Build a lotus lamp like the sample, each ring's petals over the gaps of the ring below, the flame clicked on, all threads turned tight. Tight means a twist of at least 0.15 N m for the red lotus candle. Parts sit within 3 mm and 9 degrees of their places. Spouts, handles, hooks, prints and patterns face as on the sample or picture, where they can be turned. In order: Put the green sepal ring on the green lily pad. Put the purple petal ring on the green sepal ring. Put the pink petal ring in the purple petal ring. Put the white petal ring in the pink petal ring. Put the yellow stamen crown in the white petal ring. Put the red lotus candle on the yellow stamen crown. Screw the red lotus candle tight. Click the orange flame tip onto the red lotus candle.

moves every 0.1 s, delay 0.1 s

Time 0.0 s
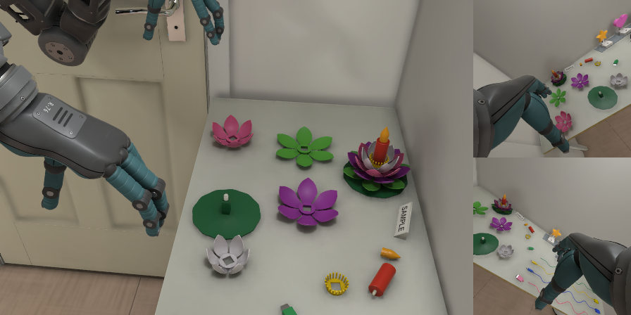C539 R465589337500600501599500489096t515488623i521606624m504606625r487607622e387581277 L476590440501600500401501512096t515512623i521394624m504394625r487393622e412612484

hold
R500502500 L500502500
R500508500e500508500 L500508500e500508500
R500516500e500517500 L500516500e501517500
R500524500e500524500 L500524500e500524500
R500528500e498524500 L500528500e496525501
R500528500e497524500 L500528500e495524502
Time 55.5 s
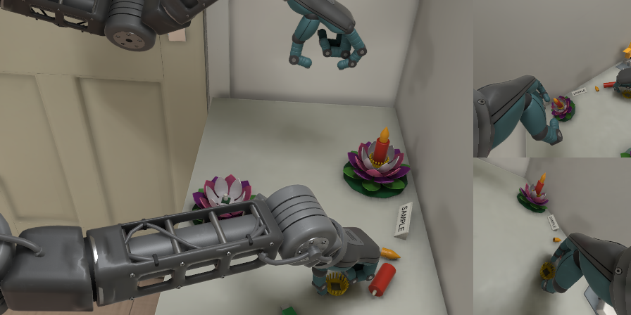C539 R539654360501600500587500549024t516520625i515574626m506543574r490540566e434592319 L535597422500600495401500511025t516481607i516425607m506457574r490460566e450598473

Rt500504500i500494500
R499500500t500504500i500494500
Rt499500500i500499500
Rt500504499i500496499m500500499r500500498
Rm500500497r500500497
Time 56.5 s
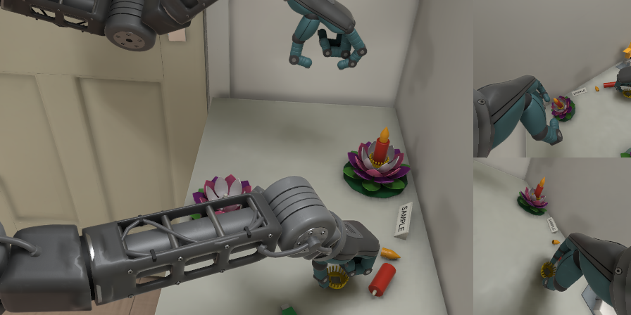C539 R537648362501600500587499549020t515522624i515570626m506544569r490541562e434589315 L536597422500600495401500511025t516481607i516425607m506457574r490460566e450598473

R468478529500504501500e492486475
R460483537500505501500e493489479
R457485539500505501500e494491484
R457486539501505501500
R457486539501505501500
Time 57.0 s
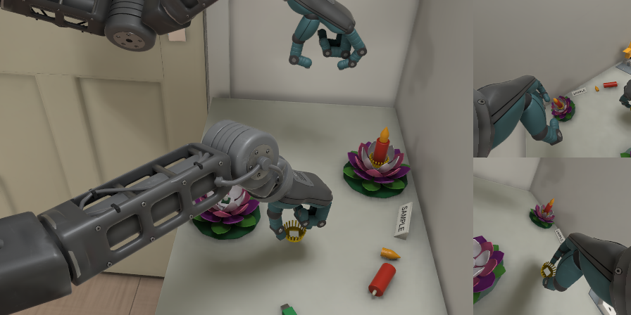C539 R518639378500600500591500542020t515522624i515570626m506544569r490541561e431584305 L535597422500600495401500511025t516481607i516425607m506457574r490460566e450598473

R458486539501506501500
R458485539501505501500
R461488536501505501500e504496506
R467495530500504501500e505497508
R477503521500503500500
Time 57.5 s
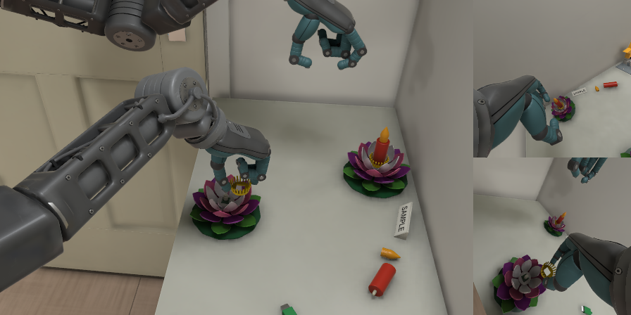C539 R497633397499600501594500533020t515522624i515570626m506544569r490541561e432583307 L535597422500600495401500511025t516481607i516425607m506457574r490460566e450598473

R487510512
R495512505
R499510501500500501500
R501506500
R500504500
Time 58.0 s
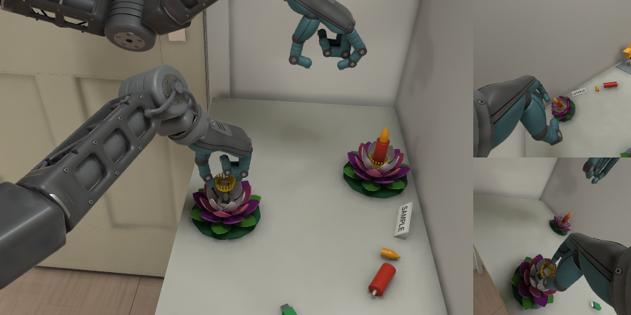C539 R495637399499600501595501532020t515522624i515570626m506544569r490541561e432585308 L535597422500600495401500511025t516481607i516425607m506457574r490460566e450598473

R500503500
hold
hold
hold
R500502500498499499500
R500506500496499498500
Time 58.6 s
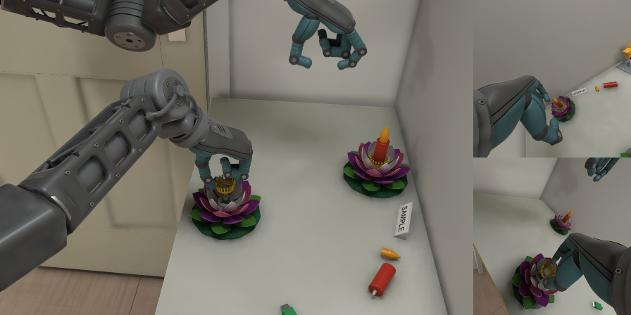C539 R495638399499600500594501533020t515522624i515570626m506544569r490541561e432586308 L535597422500600495401500511025t516481607i516425607m506457574r490460566e450598473

R500509501
R500510501
R500511500
R500511500
R500510500
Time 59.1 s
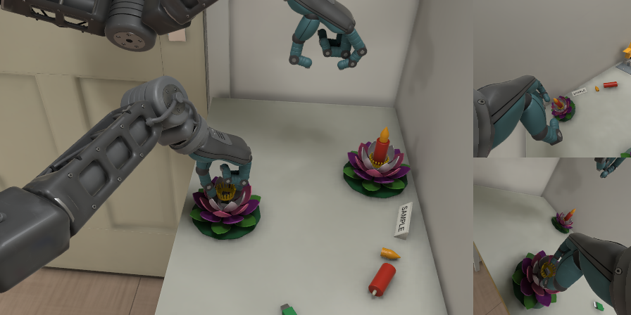C539 R495644399501600497594500533020t515522624i515570626m506544569r490541561e432588310 L535597422500600495401500511025t516481607i516425607m506457574r490460566e450598473

R500507500t501504499i501496499
Rt500501500i500499500
R500499500t500499500i500501500
R500497500t500497500i500503500
R500496500t500495500i500505500
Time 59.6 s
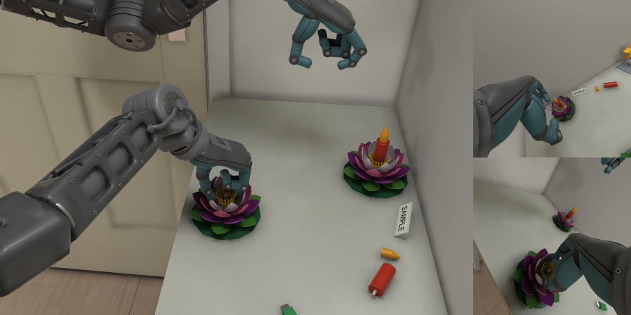C539 R495644399501600497594500533022t515521624i515572626m506544569r490541561e432589310 L535597422500600495401500511025t516481607i516425607m506457574r490460566e450598473

R500495500
R500494500
Rt500499500i500502500m500500501r500500501
R500498500i500501500m500500503r500500503
Rm500500504r500499504
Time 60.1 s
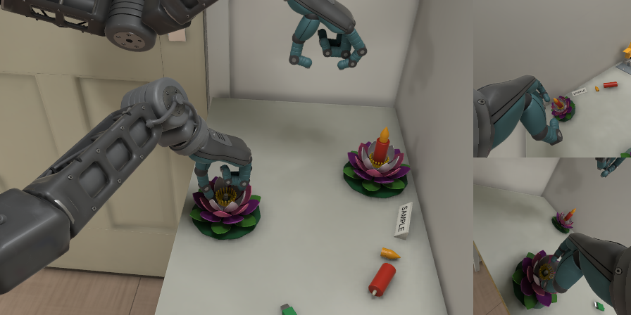C539 R495643399501600498594500533028t515517624i515577626m506543570r490541562e432588309 L535597422500600495401500511025t516481607i516425607m506457574r490460566e450598473

Rm500500504
Rt500501500r500500502
R500497500
R500491500i500499500
R503483497501502500500e501491498
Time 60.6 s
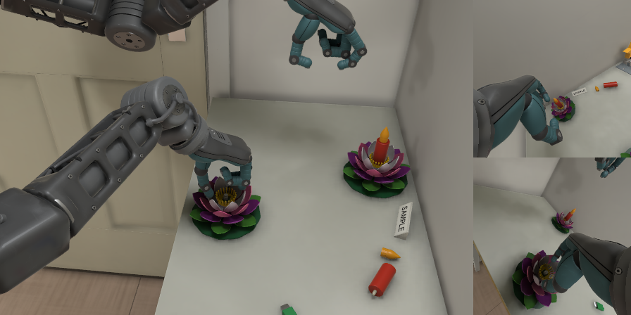C539 R495641399501600497594500533027t515518624i515576626m506543574r490540566e432587309 L535597422500600495401500511025t516481607i516425607m506457574r490460566e450598473

R509477491504504501500e500489495
R520478481509510502500t500503500i500497500e495492487
R532487469514516503500t500505499i501495499m500500498r500500498
R539496461518520503500t500502500i500497500m500500501r500499500
R542499458520522502500i499500500m500500501r500500501
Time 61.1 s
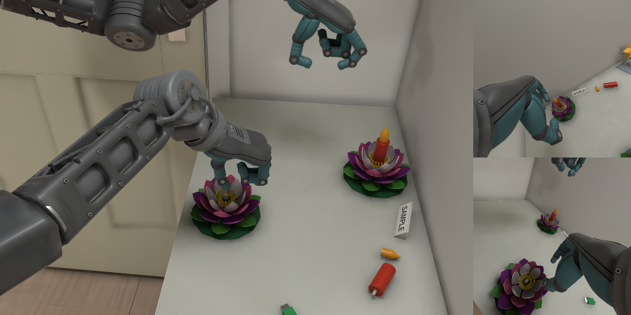C539 R506633389498599515599500514021t515521624i515572625m506543573r490540565e429586304 L536597422500600495401501511025t516481607i516425607m506457574r490460566e450598473

R542499458521522501500i500501500
R541500458521522499500e490509488
R541501458521522497500
R540500459520522495500
R539501459520522494500
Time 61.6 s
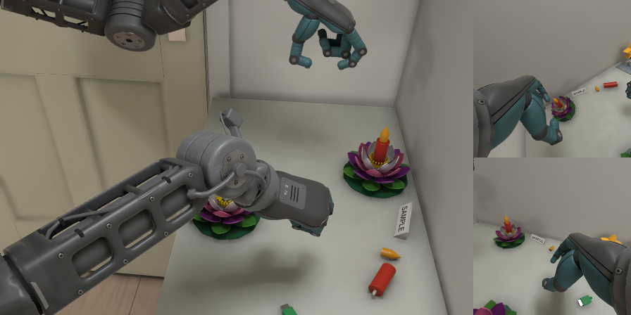C539 R528633370512587548597500476023t515520624i515573625m506543574r490540566e424592298 L535597422500600495401500511025t516481607i516425607m506457574r490460566e450598473

R539501460519522493500
R537507462518522492500
R534516466516520491500
R526526474512516492500
R516531485507510494500
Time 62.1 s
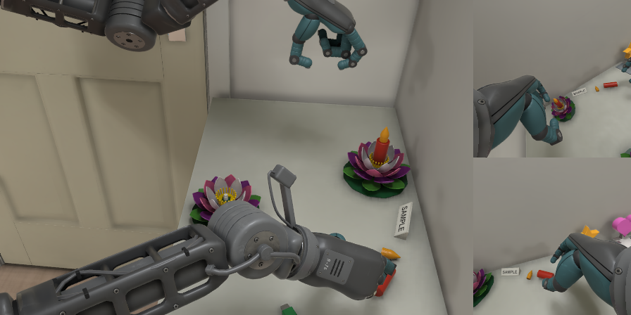C539 R546637352541567562583501444023t515520624i515573625m506543574r490540566e422601301 L536597422500600495401500511025t516481607i516425607m506457574r490460566e450598473

R508529494503505497500e500513511
R503522498e501507507
R501514500
R500509500
R500506500
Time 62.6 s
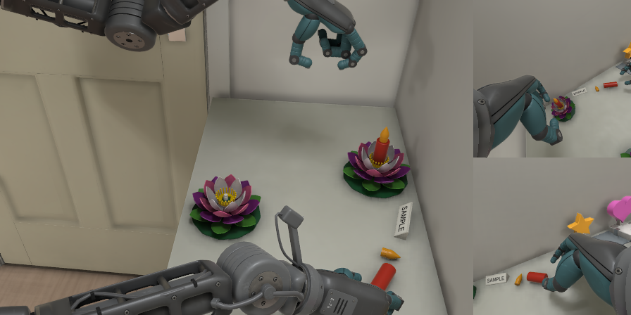C539 R549647351545564562581500441023t515520624i515573625m506543574r490540566e422605304 L535597422500600495401500511025t516481607i516425607m506457574r490460566e450598473

R500503500
R500502500
hold
hold
R502503503
R505507507
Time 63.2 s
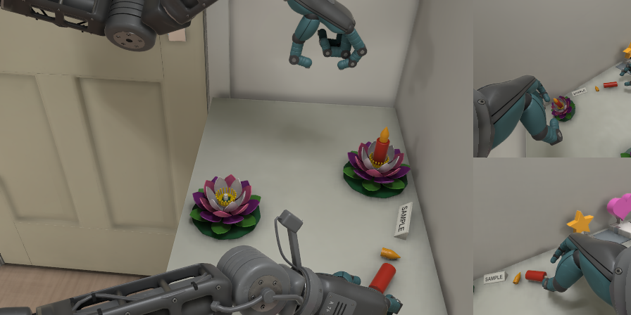C539 R549649351545565562581500441023t515520624i515573625m506543574r490540566e422606305 L535597422500600495401500511025t516481607i516425607m506457574r490460566e450598473

R508512512
R510514514
R509513513
R507510509
R505507505
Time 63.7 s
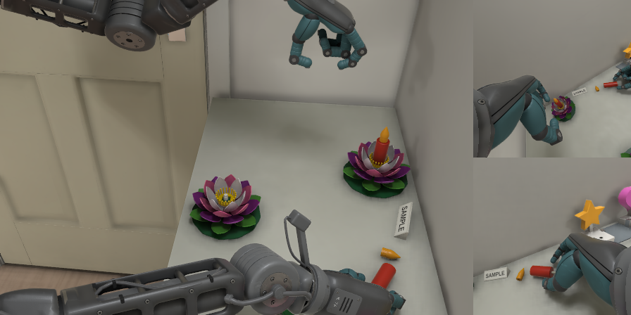C539 R553654357545564562581500441023t515520624i515573625m506543574r490540566e426607314 L536597422500600495401500511025t516481607i516425607m506457574r490460566e450598473

R503505503t500506500i500495500
R502502503t500512500i500489500
R501502502t500512500i500489500
Rt500503499i500498499
Rt500508497i501492497m500500498r500500498
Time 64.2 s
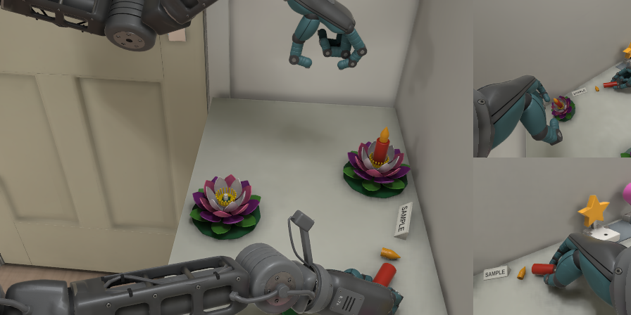C539 R554656358545564562581500441010t515529625i515565625m506543574r490540566e427607317 L535597422500600495401500511025t516481607i516425607m506457574r490460566e450598473

R500500500t501516495i502485495m500500497r500500497
Rt502520494i503481494m500500497r500500497
Rm500500497r500500497
Rt502519494i503481494m500500497r500500497
R500499500m500500497r500500497
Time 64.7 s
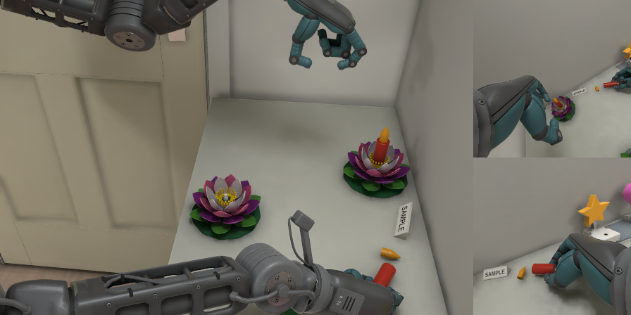C539 R554656358545565562581500441008t515530624i516564625m507544569r490541561e427607317 L535597422500600495401500511025t516481607i516425607m506457574r490460566e450598473

R500494500m500500497r500500497
R500487500
R500479500m500500497r500501497
R500476499
R499472500500499500500m500500497r500501498e501487487
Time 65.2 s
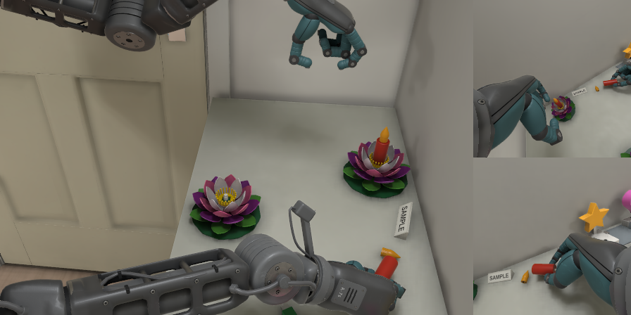C539 R554649358545565562581500441008t515530624i516563625m507544566r490541557e427605314 L535597422500600495401500511025t516481607i516425607m506457574r490460566e450598473

R498470502499498501500
R493467506495495504500m500501498r500501499
R487468512490491507500
R478474519484485509500
R472482524479481511500
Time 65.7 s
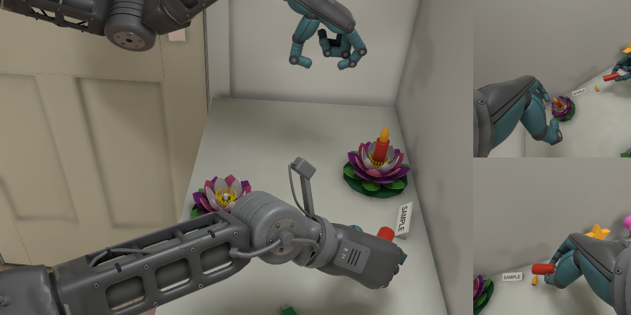C539 R547634363530578555589499454009t515530624i516563625m507545563r490543556e428596307 L536597422500600495401500511025t516481607i516425607m506457574r490460566e450598473

R468489527476479511500
R467491529474478510500
R466493530473478508500e509478506
R466492530473479506500e510476508
R466493529473479503500
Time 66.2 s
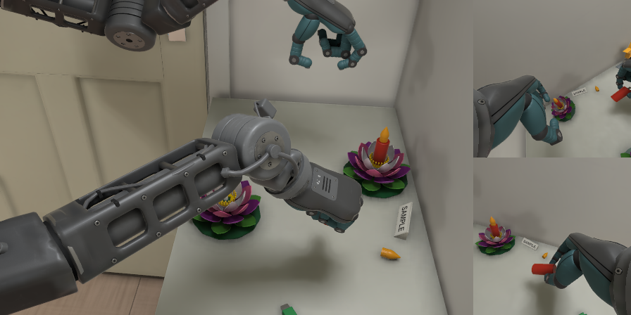C539 R531631375505597524599499486009t515530624i516563625m507545563r490543556e432585309 L535597422500600495401500511025t516481607i516425607m506457574r490460566e450598473

R465493529473479501500
R464494531473479500500
R463495531473479498500
R462496530473479496500
R462496529473479493500e507481514
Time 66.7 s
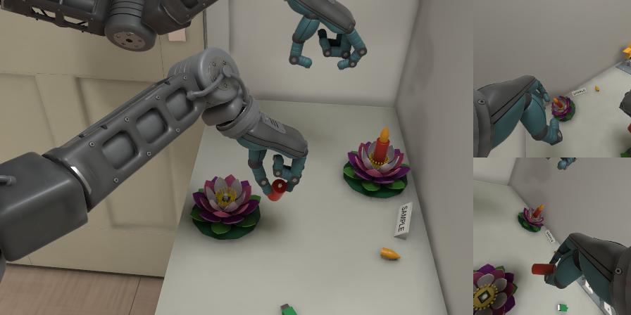C539 R511628389509596475596498527009t515530624i516563625m507545563r490543556e436577314 L536597422500600495401500511025t516481607i516425607m506457574r490460566e450598473

R462496529474480491500t503520493r500501500
R463497527476480490500
R467501523480483491500
R474506517485487493500
R484511510491492495500
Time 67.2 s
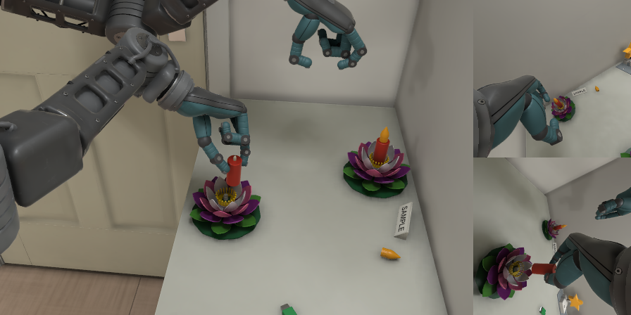C539 R496627398533580450585498553008t516531624i516564625m507545563r490543556e439571322 L535597422500600495401500511025t516481607i516425607m506457574r490460566e450599473

R493512506496496498500t502516495i502484495
R498511501t501509497i501490497
R500507500t501507498i501492498
R500504500500500500500
R501502500
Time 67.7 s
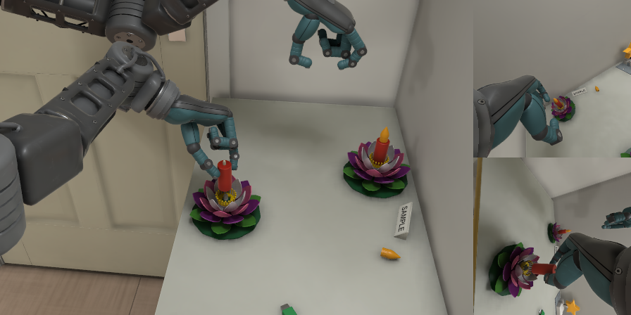C539 R494631400536578449583498556009t516530624i515564625m507545563r490543556e439573323 L535597422500600495401500511025t516481607i516425607m506457574r490460566e450599473

hold
R500501500
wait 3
R501504500499500500500
R501508501498500500500
R500511501498500501500e501502506
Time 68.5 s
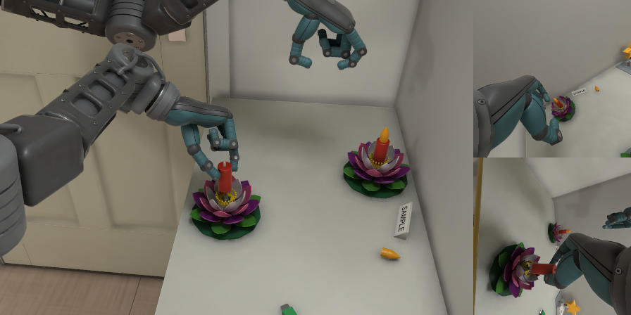C539 R495633400536577448583499556010t516530624i515564625m507545563r490543556e439574324 L535597422500600495401500511025t516481607i516425607m506457574r490460566e450599473

R499511501498500501500e501501505
R500510500
R500509499
R500503500
Rt499508498
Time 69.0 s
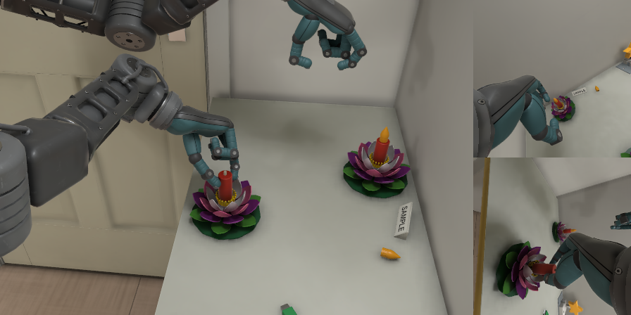C539 R495637400536576446583501556009t516530624i515564625m507545563r490543556e439575325 L535597422500600495401500511025t516481607i516425607m506457574r490460566e450598473

hold
hold
R500500500500502500500t500504499i501496499
R500500500500503500500t501500500i501500500
R500500500500503500500t500498500i500502500
R500499500t500496500i499504500
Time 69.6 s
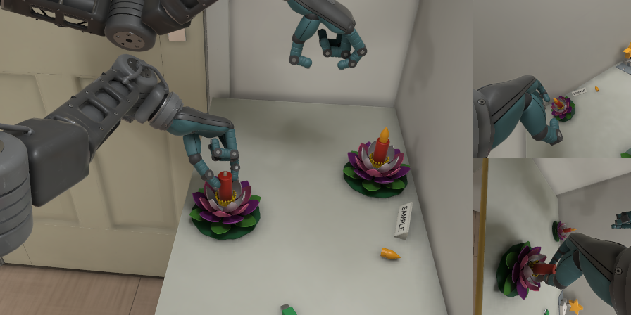C539 R495637400534576445584500554011t516529624i516565625m507545563r490543556e439575326 L535597422500600495401500511025t516481607i516425607m506457574r490460566e450598473

R500494500t500492500i499508500m500499503r500499502
R500488500500499500500i500507500m500499506r500499505
R500482500m500500506r500499505
R500479500501497500500t499495500i500504500m500500506r500499505
R500476499504493503500t500488500i500511500m499500505r500499504
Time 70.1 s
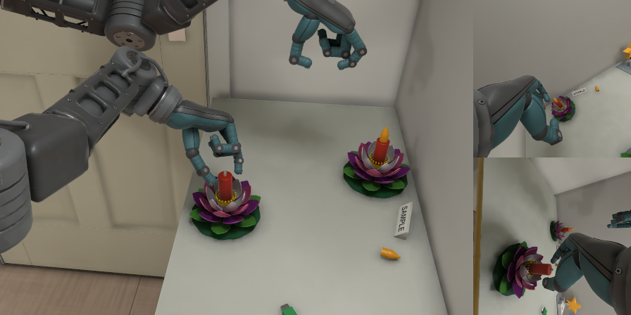C539 R494632400534577446584500554023t515521624i515573625m507544569r490542561e439572325 L535597422500600495401500511025t516481607i516425607m506457574r490460566e450598473

R500477497508489506500m499500504r500498504e493487473
R501482496510486508500
R501490496511485509500r500499502
R500495498510486509500m500500501
R500497499508490507500
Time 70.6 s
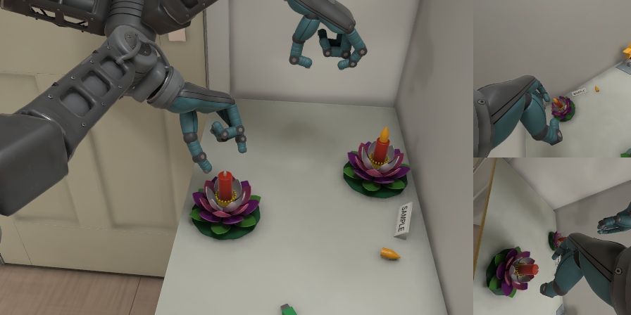C539 R495624399534588467570500572040t515509624i515584625m506544574r490540566e435570311 L535597422500600495401500511025t516481607i516425607m506457574r490460566e450598473

R500498500505494504500
R501500499502498502500
hold
hold
hold
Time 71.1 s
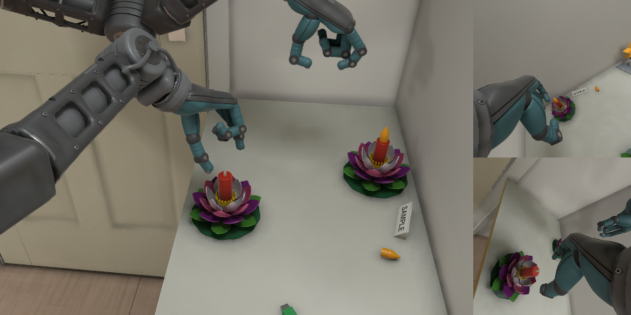C539 R495624400532591472566500575040t515509624i515584625m506544574r490540566e434570309 L535597422500600495401500511025t516481607i516425607m506457574r490460566e450598473

Ri500501501m500500501
Rt499495501i502507501m500501511
Rt499488501i505514500m499510532
Rt500482499i506515499m499539546
Rt500484498i507514498m501559536
Rm502546518
Rt500496499m501527502
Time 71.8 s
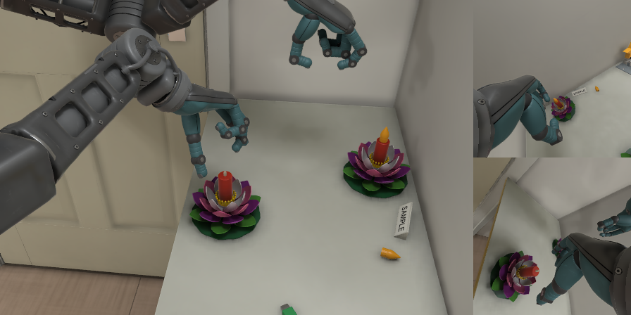C539 R495624400532591472566500575092t515489623i523604625m505590625r490540566e434570309 L535597422500600495401500511025t516481607i516425607m506457574r490460566e450598473

hold
Rm500505499
hold
R500500500500498501500t500516501i500485501m500488500
R500500500502494502500
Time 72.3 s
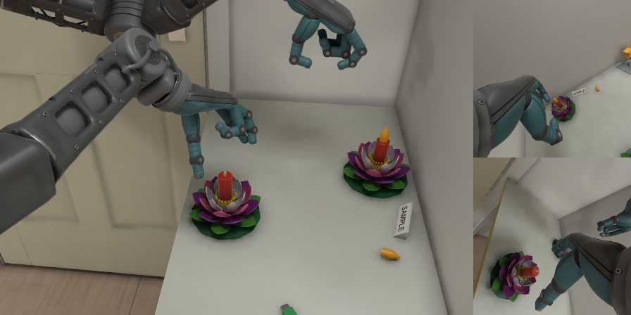C539 R495624400532591472566500575096t515488623i524605625m506606625r490540566e434570309 L535597422500600495401500511025t516481607i516425607m506457574r490460566e450598473

R500500498503488505500t500514501i500488500m500488500
R500500497505480509500t500512500i500489500m500488500
R501500497506474512500t500514500i500488500m500488500
R503499497507471514500t500512500i500488500m500488500
R504499498506469515500t500511500i500488500m500488500
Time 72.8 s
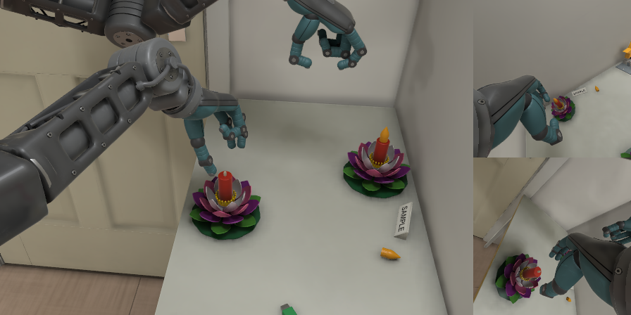C539 R495624399525596487540501591054t515513624i524581626m506584625r490540566e431572303 L535597422500600495401500511025t516481607i516425607m506457574r490460566e450598473

R503499499504469515500t500509500i500490500m500488500
R502499500503471514500t500507500i500494500m500495500
R501500501502475512500t500503500i500497500m500495500
R501503501501481510500i500498500m500498500
R500507501500487506500t501507498i499495499m500494499r500500498
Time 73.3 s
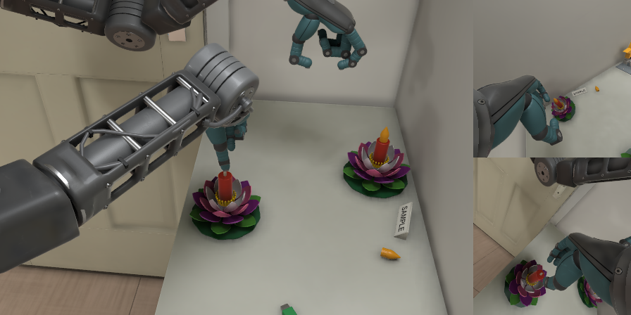C539 R495624399504600500494500600031t515524625i524569626m506571625r490540566e435578313 L536597422500600495401500511025t516481607i516425607m506457574r490460566e450598473

R500509500499493503500t500504499i500498499m500498499r500501500
R500508500t500499500i500501500m500499500r500500501
R500505500t500497501m500501501r500500501
R500504500
hold
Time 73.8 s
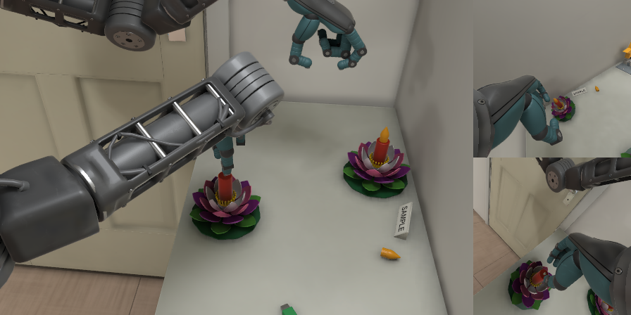C539 R495627399500600500485500599028t515525624i524568625m506569625r490540566e436580316 L535597422500600495401500511025t516481607i516425607m506457574r490460566e450598473

hold
hold
R501507499
R501515499
R500522499e500506501
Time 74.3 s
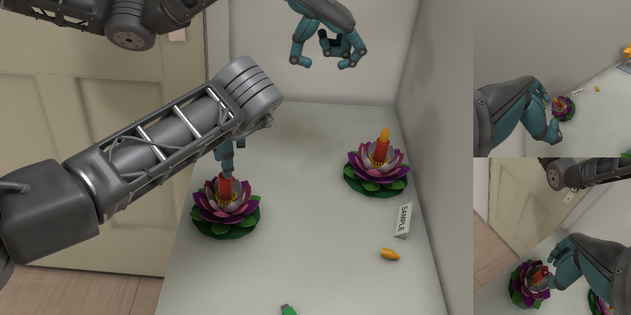C539 R495630399500600500485500599028t515525624i524568625m506569626r490540566e436581316 L536597422500600495401500511025t516481607i516425607m506457574r490460566e450598473

R499522500t500505500i500495500m500494500
R500518500
R500512500t500505500i500495500m500494500
R500506500t500504500m500499500
R500503500t500503499m500498499
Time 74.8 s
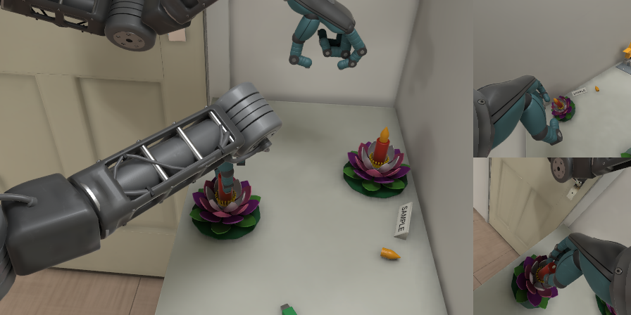C539 R495638399500600500485500599019t515529625i524564626m506563626r490540566e436584317 L536597422500600495401500511025t516481607i516425607m506457574r490460566e450598473

Rt501512496i499494498m500494497r500500498
Rt502520492i498489496m500489495r500500497
Rt502522492i498488496m500489495r500500497
R500502500500503500500t502522492r500500497
R499505500500510500500m499489496r500500497
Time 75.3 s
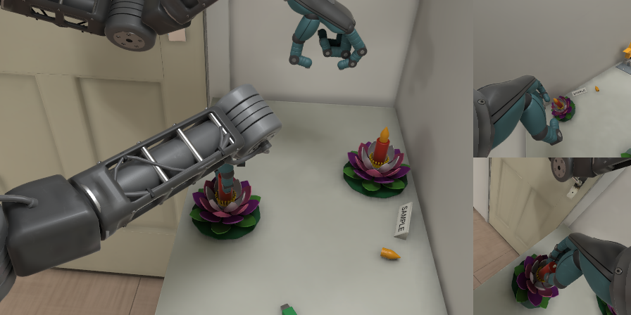C539 R495638399500600500488500599016t516531624i524562625m506562625r490540562e435584316 L536597422500600495401500511025t516481607i516425607m506457574r490460566e450598473

R499507500500521500500r500500497e495497484
R499507500500532501500r500500497e492487476
R499506500500539501500
R499506500500541500500m500491496r500501497
R499506500500540500500
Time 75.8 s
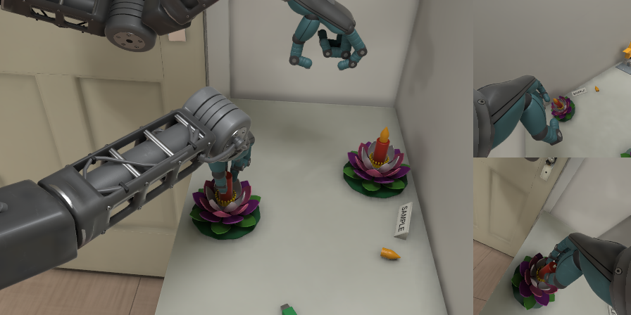C539 R495638399500600500538500593015t515531624i524562625m505561625r490541558e432577307 L536597422500600495401500511025t516481607i516425607m506457574r490460566e450598473

R499506500500538500500e497493493
R499507500500539500500r500501499e498502497
R499507500500541500500
R499506500500543500500
R499506500500548500500
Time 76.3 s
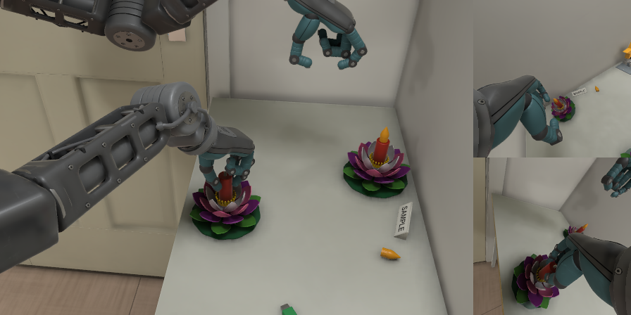C539 R495638399500600500591500542015t515531624i524562625m505561624r490542556e432576306 L536597422500600495401500511025t516481607i516425607m506457574r490460566e450598473

R499506500500554500500e513507530
R500506500500559500500e515507539
R500506500500560500500e516508549
R500506500499561500500e513512553
R500506500499561500500m500491497r500501499e510515557
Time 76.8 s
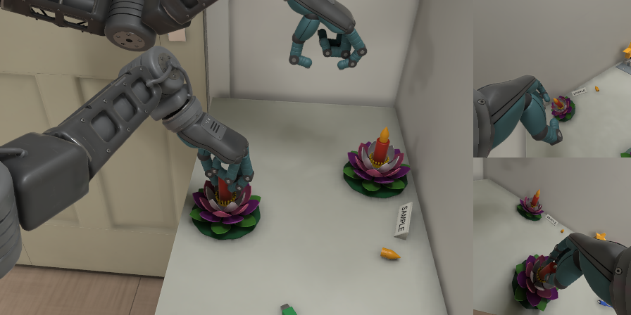C539 R495638399500600501584500446015t514531623i524561625m505561624r490542556e439579325 L536597422500600495401500511025t516481607i516425607m506457574r490460566e450598473

R500506500499561501500e506513557
R500506500500560501500t504521493i498492497m500492497e504503557
R499504500499546500500t502509498i499496499m500496499e501496542
R499501500499526500500t501499500i500501500m500500499r500499501
R499499499499505500500t501497500i500502500m500502500
